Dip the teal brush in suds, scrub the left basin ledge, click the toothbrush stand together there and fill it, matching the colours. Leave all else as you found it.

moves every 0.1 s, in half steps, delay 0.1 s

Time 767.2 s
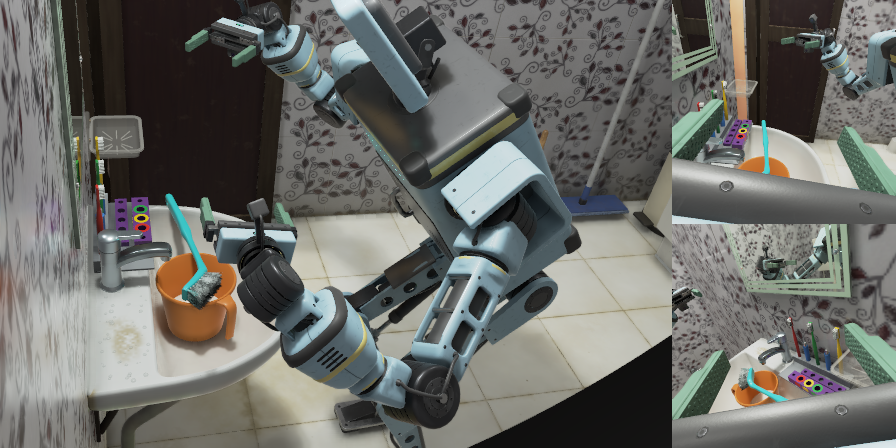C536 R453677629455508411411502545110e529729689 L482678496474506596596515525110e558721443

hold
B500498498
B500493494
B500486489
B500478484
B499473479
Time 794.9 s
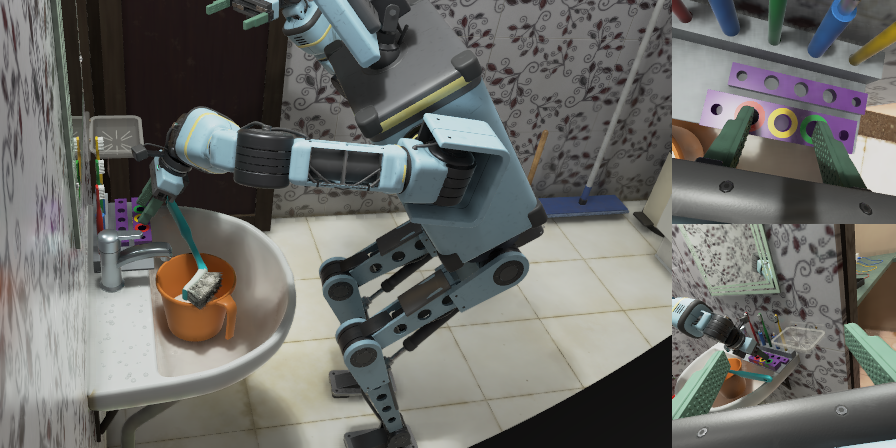C536 R456677682440508420420503560110e541729729 L425750576453588489477500597057e489671522

L499518499
L499510499
hold
L500504500500500500487
hold
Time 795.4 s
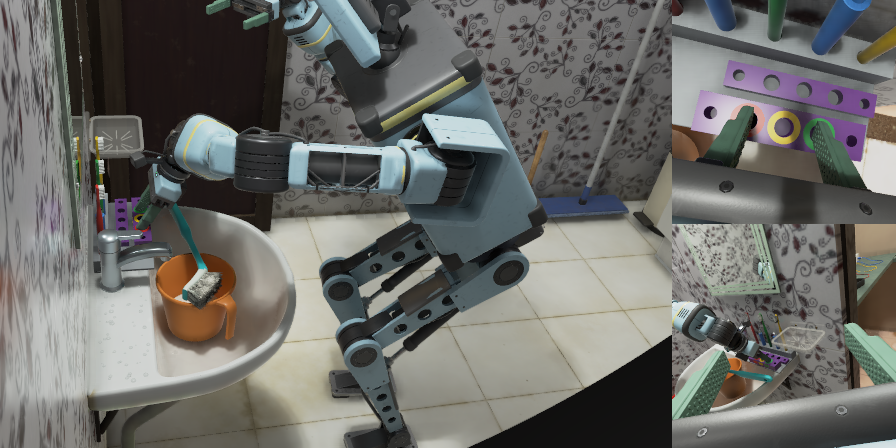C536 R456677682440508420420502560110e541729729 L424753576453587488477500597057e489674522

hold
hold
hold
L500502500501500499495
Le500494503
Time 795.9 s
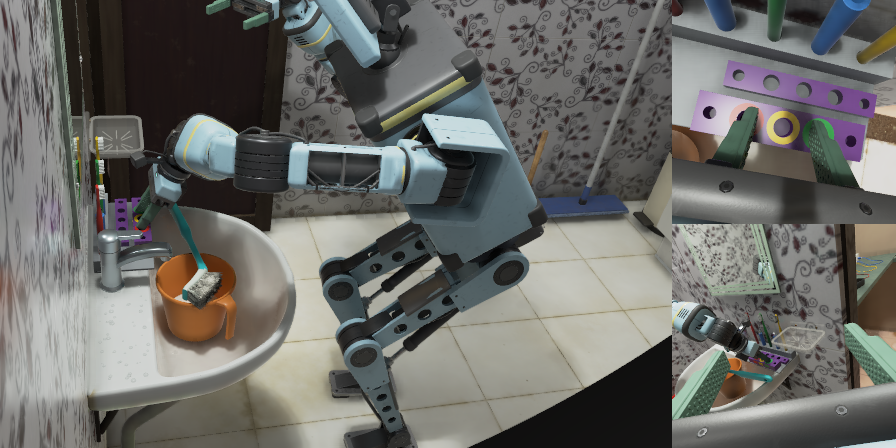C536 R456677682440508420420503560110e541729729 L424753576453587488477501597049e489674522

hold
hold
L503488500
L506468500
L506438495
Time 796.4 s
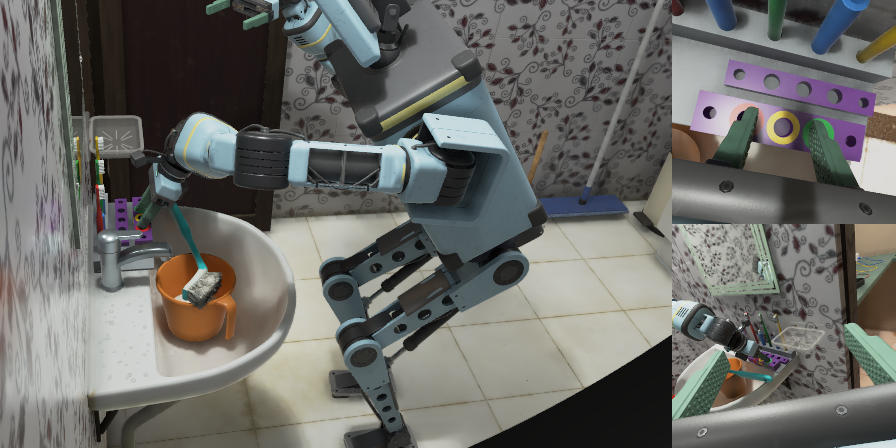C536 R456677682440508420420503560110e541729729 L425751576453588489477500597049e489673523

L507414483
L502402472
L498402462e522442465
L497406452e527444461
L501412441e531452451
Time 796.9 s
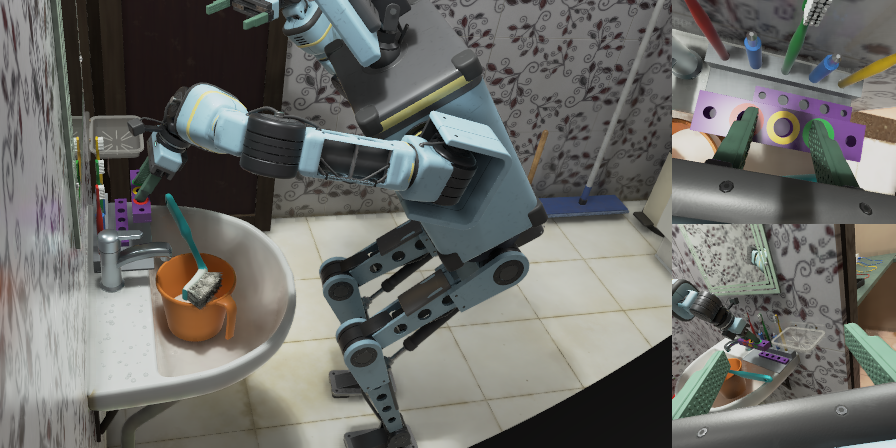C536 R456677682440507420420503560110e541729729 L425728569453588489477500597049e492660515

L509430425e536466438
L513446412499500501500e543472430
L517472402e547486424
L520486399e549496425
L523496397e553504424
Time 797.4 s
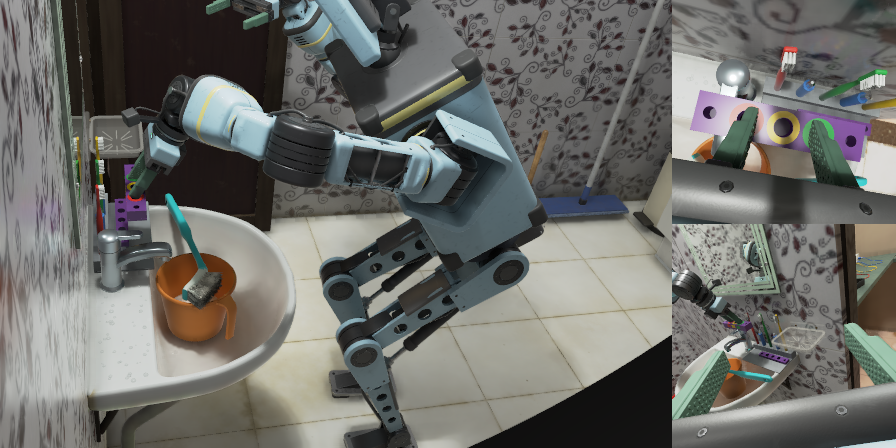C536 R456677682440508420420503560110e541729729 L428714547453587489477500597049e503652498

L525498395e555510427
L525500395e559510431
L523502397e560510439
L522508398e557518444
L519518401e554524449
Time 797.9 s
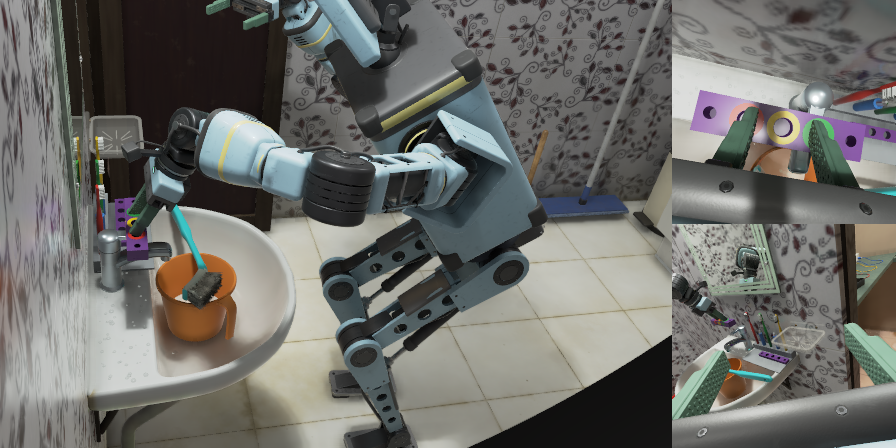C536 R456677682440508420420503560110e541729729 L434714519453587489477500597049e518654478

L510542409499500499500e541530461
L502564421e524538473
L491582439e510540484
L486590454499502501500e496540493
L482596465e486542499
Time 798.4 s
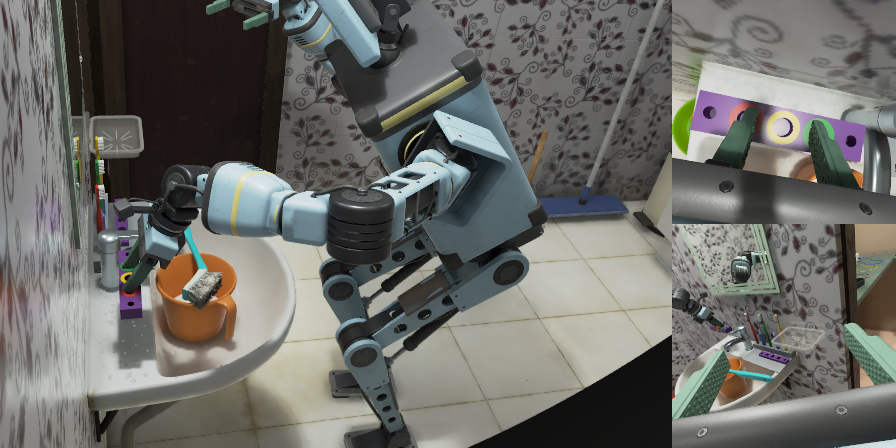C536 R456677682440508420420503560110e541729729 L435729498453588489477501597049e527663469

L483596472e483540505
L490588482
L495568494
L500546500
L501526501
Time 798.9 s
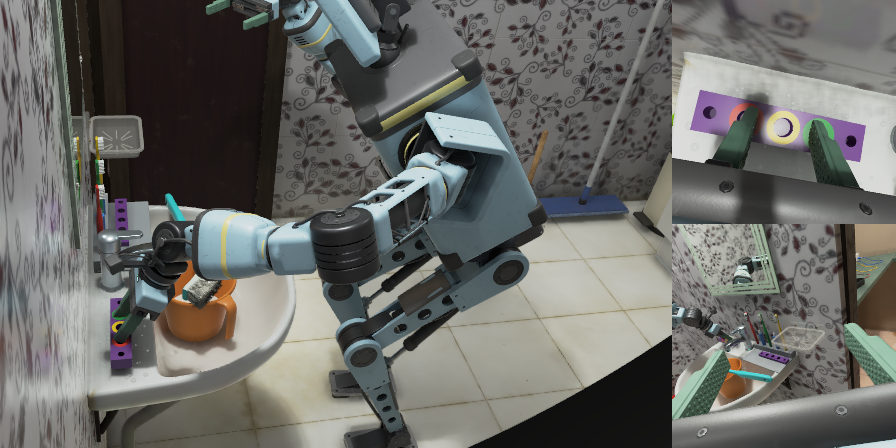C536 R456677682440508420420503560110e541729729 L432752492453587488478501598049e523673470

hold
hold
hold
L500502500500500500510
L500502500500500500508
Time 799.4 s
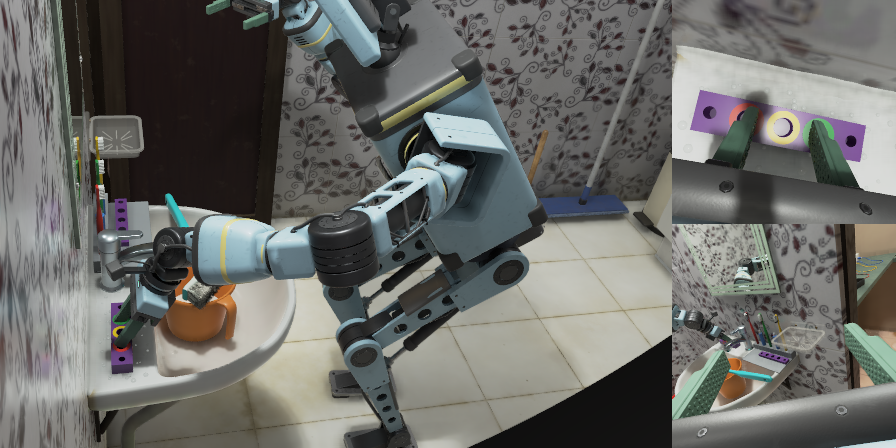C536 R456677682440508420420503560110e541729729 L432754493452587489478501598051e523675470

L500500500
hold
hold
hold
L500496500
